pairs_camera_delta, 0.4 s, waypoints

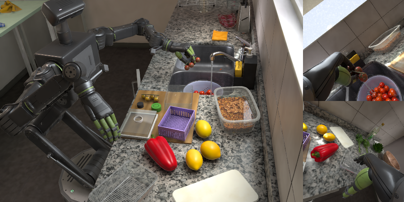R -153 94 1059, 9 81 58, 68 38 -63, 96, tips 15 -12 123, 21 106 124, 4 106 125, -13 107 122, -28 104 102. L 205 -193 1552, 62 76 20, -64 35 68, 5, tips 15 -32 124, 16 -59 125, 7 -44 66, -10 -42 58, -21 -41 52. Base. Camera 859, -8 -81 -58

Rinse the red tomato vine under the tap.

R: position x=+0 y=+0 z=+0 | L: position x=+63 y=+54 z=+24 rotation rx=-4.2 ry=+4.3 rz=-6.8 grip=-5 thumb thumb_x=+1 thumb_y=-7 thumb_z=-2 index index_x=+1 index_y=+7 index_z=-2 middle middle_x=+0 middle_y=+0 middle_z=+0 ring ring_x=+0 ring_y=+0 ring_z=+0 little little_x=+0 little_y=+0 little_z=+0 | base forward=+0 left=+0 turn_left=+0.0
